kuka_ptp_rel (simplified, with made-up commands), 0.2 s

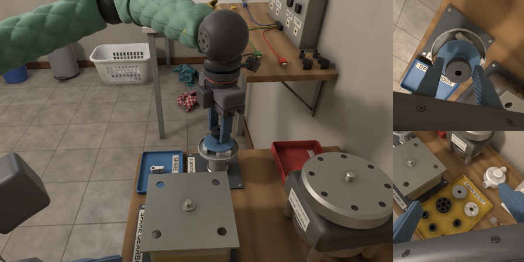R joints 52 30 -13 131 66 -106 173, 663 -169 254, 58 51 -64, 80 -49 34, 110. L joints 102 49 -93 107 -81 94 82, 747 220 118, 0 0 -100, 40 -92 0, 43. Torso joints 466. Camera 701 -277 502, 0 79 -61, 100 -1 -2

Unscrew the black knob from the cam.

L: PTP_REL {A1 -0.70, A2 0.08, A3 0.89, A4 0.15, A5 -0.36, A6 0.56, A7 -23.77}
